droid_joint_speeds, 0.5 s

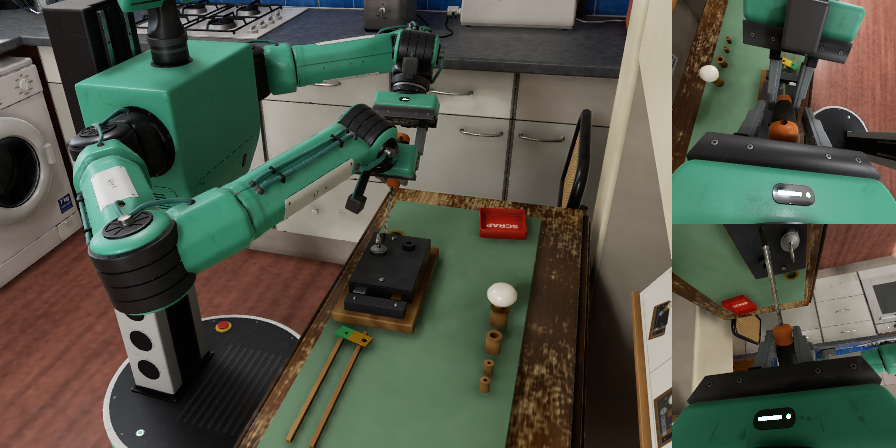R joints 98 48 -87 114 119 -53 -30, 516 -54 972, 0 73 -68, -100 0 0, 25. L joints 93 32 -75 109 106 -65 -13, 516 -34 995, 1 -65 -76, -100 0 -1, 54. Torso joints 479. Base. Camera 785 -1013 1469, -32 80 -51, 94 35 -5

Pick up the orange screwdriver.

[0.00, 0.00, 0.00, 0.00, 0.00, 0.00, 0.00, 1.00, 0.00, 0.00, 0.00, 0.00, 0.00, 0.00, 0.00, 1.00, 0.000, 0.000, 0.000, 0.000]
